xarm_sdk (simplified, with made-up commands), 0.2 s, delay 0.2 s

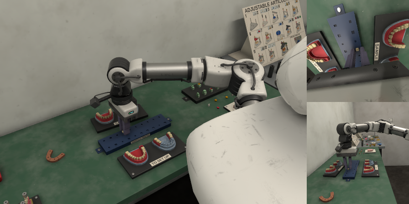R 710 171 28, -1 0 -100, 98 22 0, 16. Base. Camera -19 338 689, 75 -28 -60, -36 -93 -1
arm.set_servo_cartesian([710.2, 171.4, 28.0, -179.7, -0.1, 102.6])
arm.set_gripper_position(122)
base.move(0.0, 0.0, 0.0)

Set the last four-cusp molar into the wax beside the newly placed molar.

arm.set_servo_cartesian([710.0, 171.3, 28.0, -179.7, -0.1, 102.6])
arm.set_gripper_position(0)
